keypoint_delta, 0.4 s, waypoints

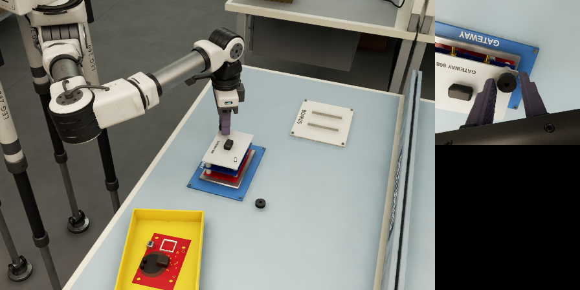R 22 751 992, 0 100 0, -13 0 99, 31. Base. Camera 837, 0 63 77, 100 -1 0

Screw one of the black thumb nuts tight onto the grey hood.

R500500500500500532500500469 B500500500
